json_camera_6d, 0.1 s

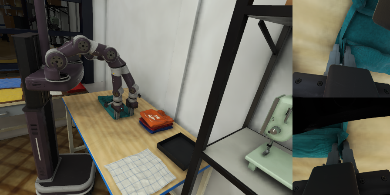R -225 150 1303, -13 85 51, 68 45 -58, 11. L -126 129 1374, -15 86 48, -68 -45 58, 11. Base. Camera 711, 11 -91 -41
{"right": {"position": [-0.225, 0.150, 1.303], "rotation": [0.723, -0.271, 0.636, 0.679, 0.449, -0.581], "gripper": 0.011}, "left": {"position": [-0.126, 0.129, 1.374], "rotation": [-0.716, 0.242, -0.655, -0.681, -0.446, 0.581], "gripper": 0.011}, "base": [0.000, 0.000, 0.000]}

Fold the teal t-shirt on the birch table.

{"right": {"position": [-0.229, 0.150, 1.306], "rotation": [0.723, -0.270, 0.636, 0.679, 0.449, -0.581], "gripper": 0.008}, "left": {"position": [-0.128, 0.128, 1.377], "rotation": [-0.716, 0.239, -0.656, -0.681, -0.448, 0.580], "gripper": 0.007}, "base": [0.000, 0.000, 0.000]}
